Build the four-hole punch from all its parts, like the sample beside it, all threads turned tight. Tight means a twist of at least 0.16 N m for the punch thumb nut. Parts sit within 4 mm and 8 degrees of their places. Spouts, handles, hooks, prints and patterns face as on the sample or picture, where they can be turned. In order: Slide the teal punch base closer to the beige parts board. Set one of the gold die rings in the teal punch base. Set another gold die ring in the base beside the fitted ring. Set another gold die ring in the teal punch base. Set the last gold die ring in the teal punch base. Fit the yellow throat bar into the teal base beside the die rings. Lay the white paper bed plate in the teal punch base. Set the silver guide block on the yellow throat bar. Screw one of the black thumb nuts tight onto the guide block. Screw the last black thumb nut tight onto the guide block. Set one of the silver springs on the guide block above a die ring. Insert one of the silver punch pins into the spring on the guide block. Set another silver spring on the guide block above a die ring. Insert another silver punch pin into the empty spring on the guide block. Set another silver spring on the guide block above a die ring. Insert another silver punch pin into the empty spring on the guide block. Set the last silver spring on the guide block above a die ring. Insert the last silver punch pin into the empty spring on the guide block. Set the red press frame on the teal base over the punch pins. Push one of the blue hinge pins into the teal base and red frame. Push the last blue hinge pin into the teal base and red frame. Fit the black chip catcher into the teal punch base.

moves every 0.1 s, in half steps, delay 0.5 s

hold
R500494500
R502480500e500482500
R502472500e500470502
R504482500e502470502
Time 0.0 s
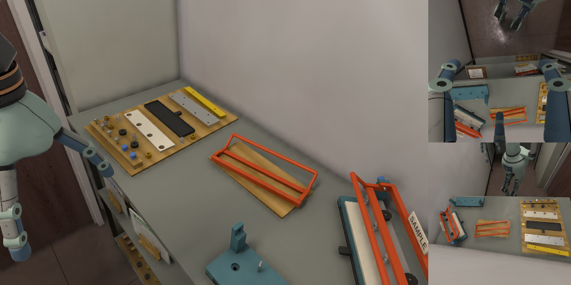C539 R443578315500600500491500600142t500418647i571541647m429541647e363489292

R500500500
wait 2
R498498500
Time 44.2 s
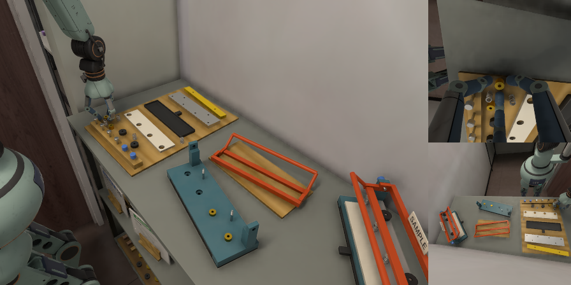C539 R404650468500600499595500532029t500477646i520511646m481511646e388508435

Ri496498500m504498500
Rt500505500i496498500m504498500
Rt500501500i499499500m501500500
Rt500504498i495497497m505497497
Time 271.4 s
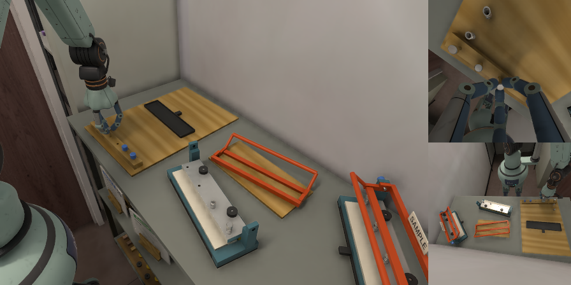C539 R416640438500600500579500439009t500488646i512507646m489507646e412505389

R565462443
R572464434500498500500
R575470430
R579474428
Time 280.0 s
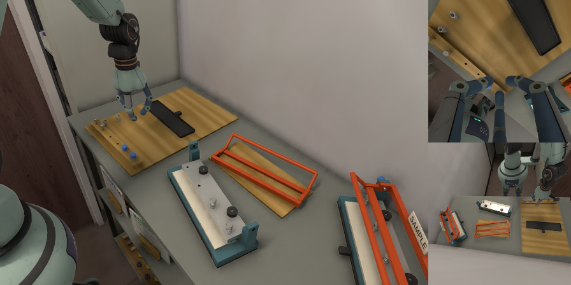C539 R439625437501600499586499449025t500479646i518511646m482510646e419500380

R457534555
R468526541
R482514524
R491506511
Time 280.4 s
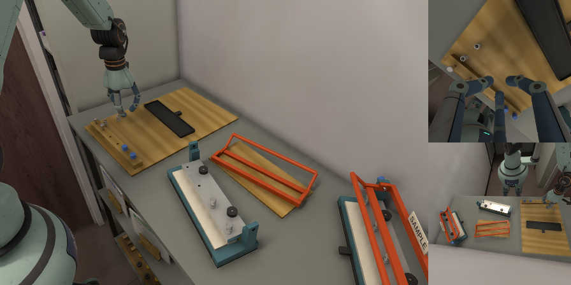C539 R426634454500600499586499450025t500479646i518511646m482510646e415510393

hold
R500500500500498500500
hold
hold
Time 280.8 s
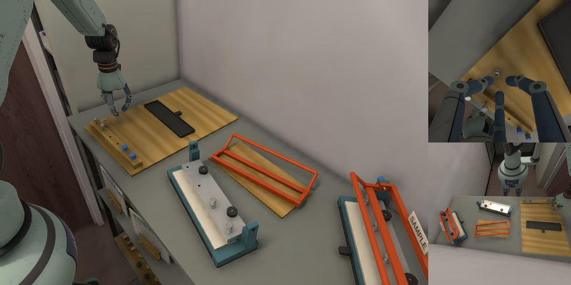C539 R416642466500600499587500450025t500479646i518511646m482510646e410519403

hold
R500504500
R500508500
R500516498
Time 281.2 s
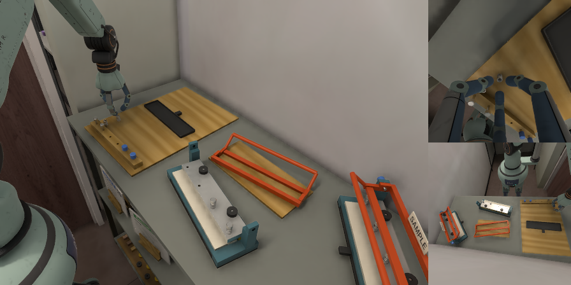C539 R415643468500600500587500451025t500479646i518511646m482510646e410520404

R500520498
R500522500
R500520500
R500514500
R500508500
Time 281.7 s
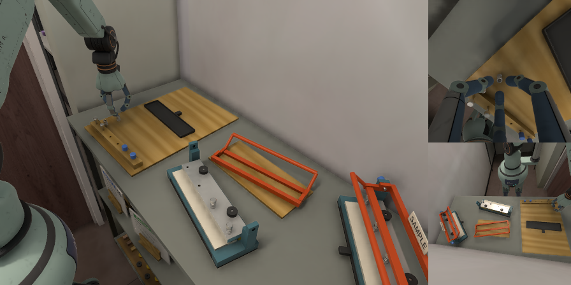C539 R415643468500600500587500451025t500479646i518511646m482510646e410520405

hold
hold
Rt500504500i496498500m504498500
hold
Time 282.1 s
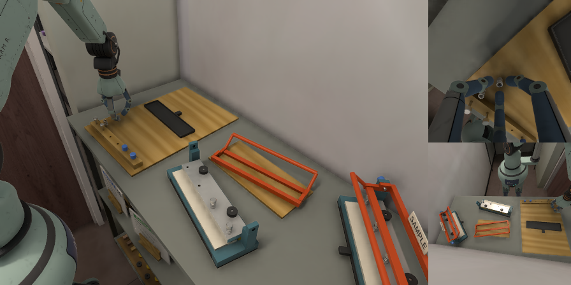C539 R415648468500600500587500451025t500479646i518511646m482510646e410523407

Rt500504500m504498500
Rt500504500i496497500m504498500
Rt500504500m504498500
Rt500504500i496497500m504498500
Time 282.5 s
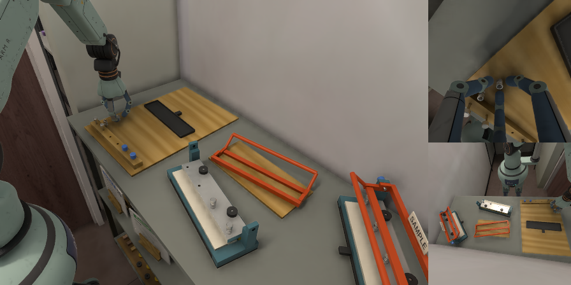C539 R415649468500600500587500451025t500479646i518511646m482510646e410523407

Rt500504500i496498500m504497500
Rt500504500i496498500m504497500
Rt500502499i497498498m503498498
Rt500504497i493496495m507496495
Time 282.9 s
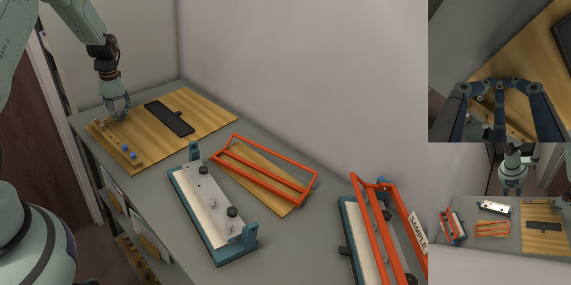C539 R415649468500600500587500451015t500485646i513508646m487508647e410523407

Rt500506496i492495494m508495494
Ri493496496
Rm507496496
hold
hold
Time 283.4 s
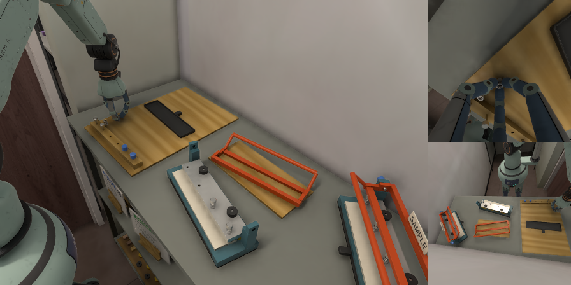C539 R415649468500600500587500451009t500487647i511506647m489506647e410523407

hold
R502496500
R502486498
R503478494
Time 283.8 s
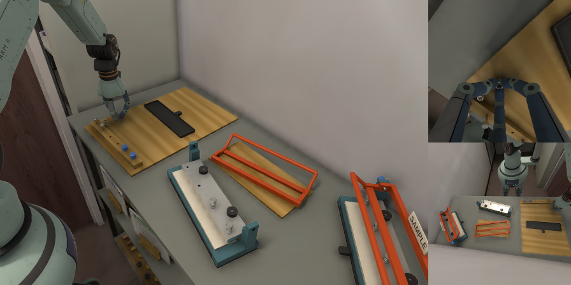C539 R415649468500600500587500451008t500488646i510506646m490506646e410523407

R513468485
R525460471
R541458452
R554458436
R559460430498498500500
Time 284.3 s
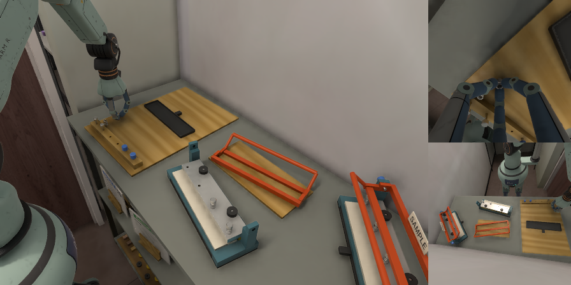C539 R415648468500600500587500451008t500488646i511506646m490506646e410522406

R565460423
R566466421498498500500
R568472421
R570482421498498500500
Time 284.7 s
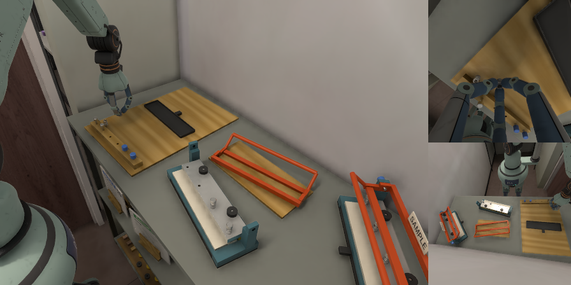C539 R421640461500600500587500451008t500488646i511506646m490506646e413515399

R570490419496498500500
R570496419
R572500416498498500500
R572502414i494495496m507497497
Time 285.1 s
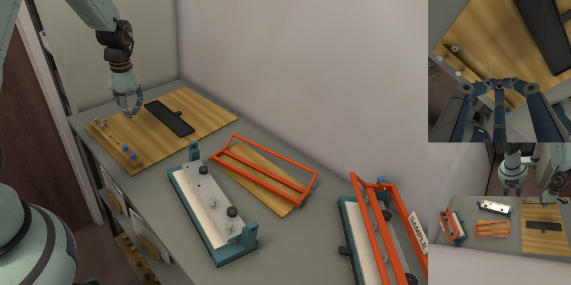C539 R435631445500600500588500452008t500488646i511506646m490506646e418505387

R570502417498498500500
R570502419
R574504416498498498500
R572506418
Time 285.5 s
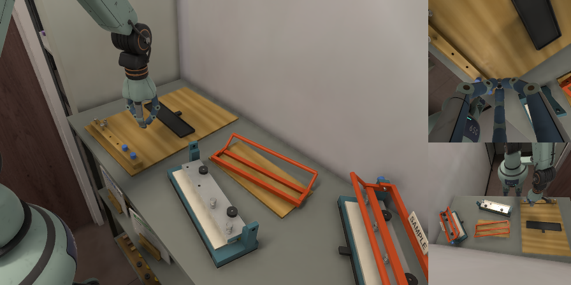C539 R450628427499600499588501453008t500488646i511506646m490506646e424500376

R572508416496498500500
R568510419
R563510425
R552506438498498498500
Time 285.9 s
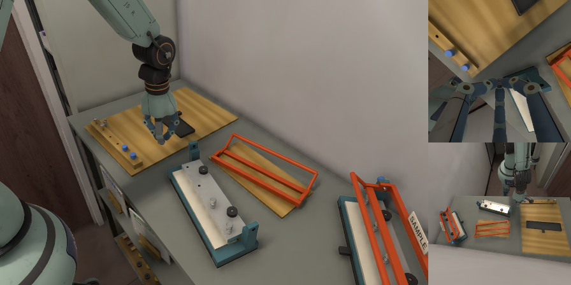C539 R466628408498600499589501454008t500488646i511505646m490506646e430498367

R540504456
R523504474
R511502487
R504500498
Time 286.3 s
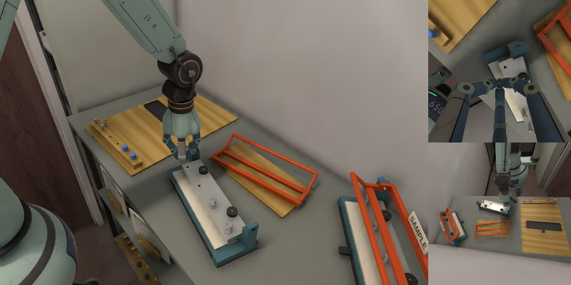C539 R481630390497600498590501456008t500488646i511505646m490506646e438499361

R502500500i493496497m506495497
hold
hold
hold
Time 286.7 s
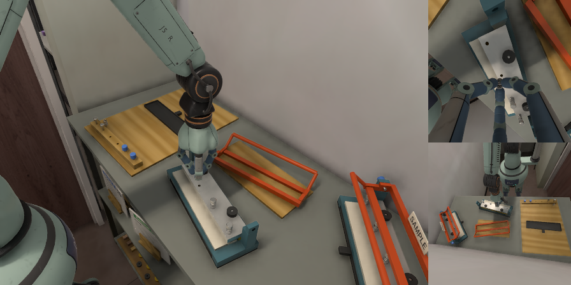C539 R490631379498600497590501456008t500488646i511505646m490506646e442500357

R500506500502500500500
R500514500
R500524500504500500500
R500528500504500500500
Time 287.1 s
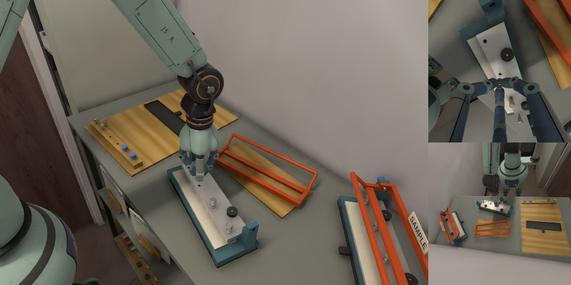C539 R491631379498600497590500457008t500488646i511506646m490506646e443500357

R500520500
R500512500502500500500
hold
hold
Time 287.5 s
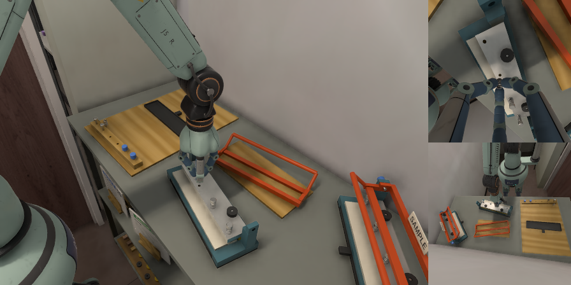C539 R491633379498600498590500457008t500488646i511506646m490506646e443501358

hold
Rt500503499i496498498m503498498
Rt500499500i499500500m501500500
Rt500498500i502501500m498501500
